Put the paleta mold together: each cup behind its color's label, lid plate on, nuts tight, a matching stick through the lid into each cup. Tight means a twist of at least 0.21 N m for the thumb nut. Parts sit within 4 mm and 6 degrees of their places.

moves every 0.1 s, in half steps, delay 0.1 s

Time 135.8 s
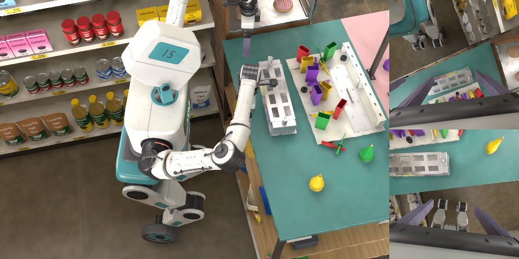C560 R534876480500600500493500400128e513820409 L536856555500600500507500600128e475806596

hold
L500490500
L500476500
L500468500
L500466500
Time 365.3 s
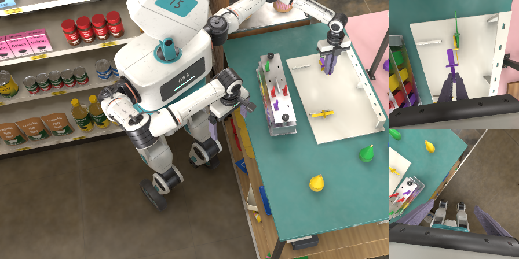C560 R515846451500600500424500435128e450790416 L631914556504599484595502530010e562831603

L564506407497424495500e550502434
L562516408497430495500e550500425
L558526413497440495500e546502418
L548538427497464495500
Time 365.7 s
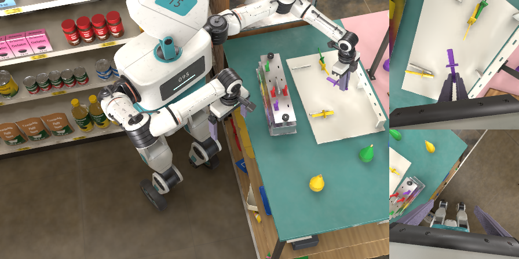C560 R515846451500600500424500435128e450789416 L645916535514598488566500575010e574832587

L535546446497486497500
L520546470
L507538490
L502522499
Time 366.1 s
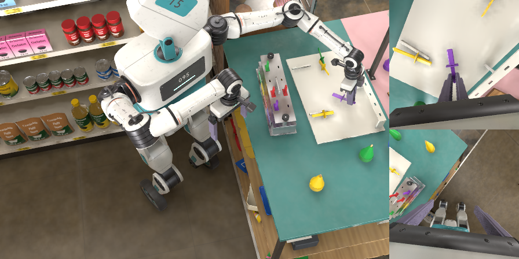C560 R515846451500600500424500435128e450789416 L651926525517598488557500582010e580835572

hold
hold
L500500500500498500500
hold
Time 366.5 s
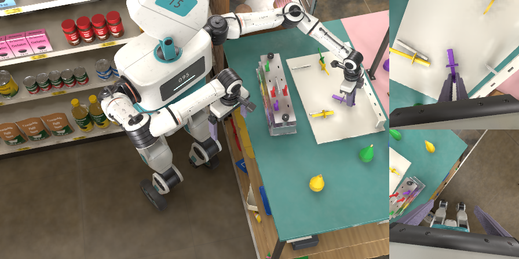C560 R515846451500600500424500435128e450789416 L651928525518598488557500582010e580836571

hold
hold
L499504502
L499510504
L499516502
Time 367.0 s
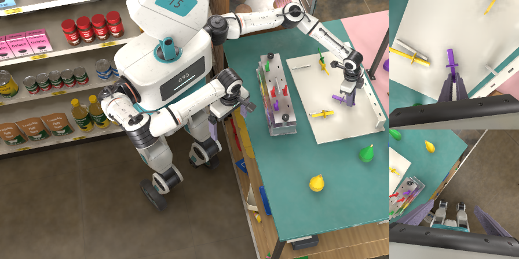C560 R515846451500600500424500435128e450789416 L651928525518598488556500583010e580836571

L500516500
L500510500
hold
hold
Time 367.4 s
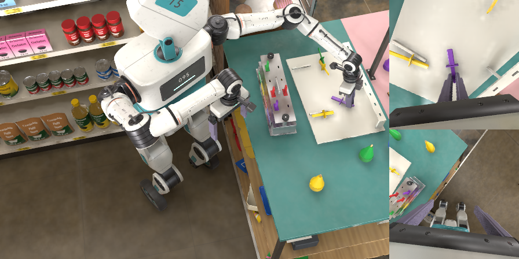C560 R515846451500600500424500435128e450789416 L651931525518598488556500583010e580838571

hold
hold
L500500500500500500515
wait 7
L498484501
